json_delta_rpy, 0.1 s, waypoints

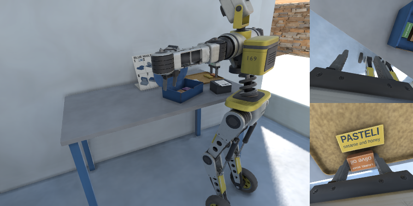R 474 -492 22, 0 0 -100, 92 -39 0, 64. L 303 277 183, 17 0 -99, 0 -100 0, 70. Base. Camera -431 1036 575, 69 -59 -42, -68 -73 -8

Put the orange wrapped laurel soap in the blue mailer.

{"right": {"position": {"x": -0.2, "y": 13.9, "z": 57.7}, "rotation": {"roll": 0.1, "pitch": 0.0, "yaw": 0.0}, "grip": 0.47}, "left": {"position": {"x": 0.3, "y": 0.1, "z": -0.1}, "rotation": {"roll": -0.1, "pitch": -0.5, "yaw": 0.0}}}
